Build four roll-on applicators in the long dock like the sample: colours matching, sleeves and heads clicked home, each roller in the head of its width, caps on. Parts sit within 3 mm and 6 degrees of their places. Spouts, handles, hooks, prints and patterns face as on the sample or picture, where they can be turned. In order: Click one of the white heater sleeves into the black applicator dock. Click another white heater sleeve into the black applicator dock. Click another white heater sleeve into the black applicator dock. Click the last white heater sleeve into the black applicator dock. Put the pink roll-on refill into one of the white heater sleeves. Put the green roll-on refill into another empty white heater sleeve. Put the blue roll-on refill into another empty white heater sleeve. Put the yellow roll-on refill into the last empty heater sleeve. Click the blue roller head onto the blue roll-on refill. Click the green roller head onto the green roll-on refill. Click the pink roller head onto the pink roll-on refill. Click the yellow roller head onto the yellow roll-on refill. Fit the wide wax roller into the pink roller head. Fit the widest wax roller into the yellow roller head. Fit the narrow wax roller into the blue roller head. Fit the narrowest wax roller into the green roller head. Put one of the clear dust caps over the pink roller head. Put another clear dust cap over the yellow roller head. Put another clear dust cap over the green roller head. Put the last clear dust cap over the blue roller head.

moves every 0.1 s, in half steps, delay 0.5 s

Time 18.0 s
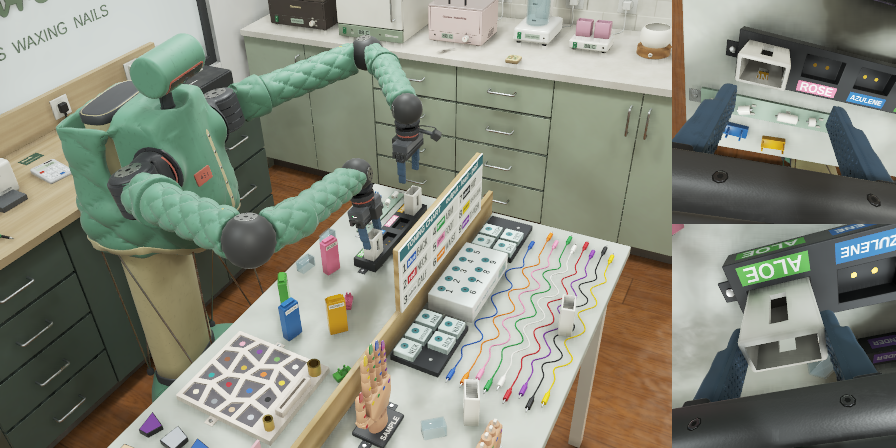C535 R501798649515598490552500585058e433714547 L531774698500600500448500414076e502721821

R497494499
R496480497
R496464497
R497452499
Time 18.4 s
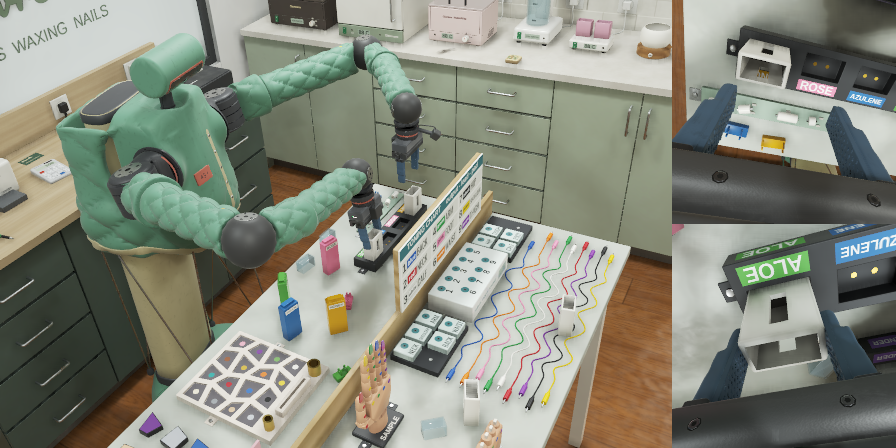C535 R501797649515598490552500585068e433714547 L530773698500600500448500414076e502721821

R498448501
R497458499
R497470499
hold
